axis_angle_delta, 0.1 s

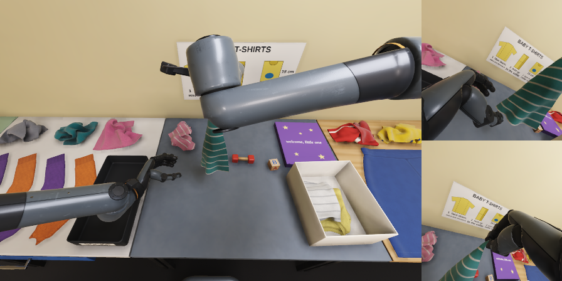R 548 -27 455, 31 0 -95, 88 -38 29, 0, tips 17 42 123, 24 52 125, 6 50 125, -13 48 121. L 481 128 193, 31 -87 -38, -94 -33 1, 51, tips 17 -13 124, 27 -80 125, 6 -80 124, -16 -80 121. Base. Head 0 49. Camera 128 0 738, 66 0 -75, 0 -100 0

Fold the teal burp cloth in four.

right position: 0.4 0.1 0.1; rotation: 0.00 0.23 -0.97 6.7; thumb: 0.5 3.2 -1.7; index: -0.2 -2.4 -1.1; middle: 0.0 -1.2 -0.6; ring: 0.0 0.0 0.0
left position: -0.4 -0.4 -0.2; rotation: -0.37 0.00 0.93 2.7; gripper: 5.1; thumb: 0.0 0.1 0.0; index: 0.0 0.0 0.0; ring: 0.0 0.0 0.0
base: 0.0 0.0 0.0
head: -0.1 0.0
